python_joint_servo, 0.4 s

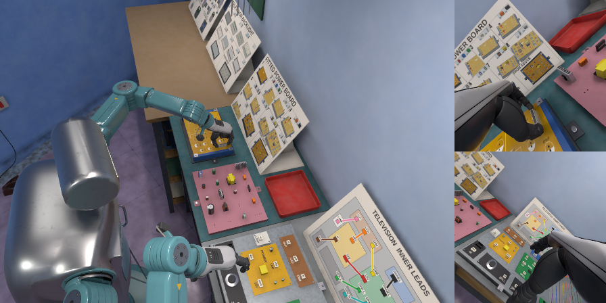R joints 137 65 -73 130 98 -102 65, 404 -252 1120, 0 0 -100, 100 0 0, 96, tips 15 -12 123, 21 106 124, 4 106 125. L joints 91 66 -76 110 58 -68 49, 581 326 898, 3 0 -100, -100 -3 -3, 21, tips 14 -22 124, 15 -71 125, 7 -44 63. Torso joints 196. Base. Camera 317 -536 1916, 20 61 -76, 96 -28 3
right.servo_j([2.389, 1.139, -1.273, 2.270, 1.709, -1.772, 1.141])
right.gripper.move(0.096)
right.move_thumb(0.015, -0.012, 0.123)
right.move_index(0.021, 0.106, 0.124)
right.move_middle(0.004, 0.106, 0.125)
left.servo_j([1.597, 1.158, -1.327, 1.919, 1.017, -1.180, 0.860])
left.gripper.move(0.021)
left.move_thumb(0.014, -0.022, 0.124)
left.move_index(0.015, -0.071, 0.125)
left.move_middle(0.007, -0.044, 0.063)
torso.move(0.196)
base.move(0.000, 0.000, 0.000)

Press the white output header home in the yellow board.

left.servo_j([1.602, 1.158, -1.323, 1.919, 1.023, -1.187, 0.857])
left.gripper.move(0.023)
left.move_thumb(0.015, -0.021, 0.124)
left.move_index(0.015, -0.073, 0.125)
left.move_middle(0.007, -0.044, 0.072)
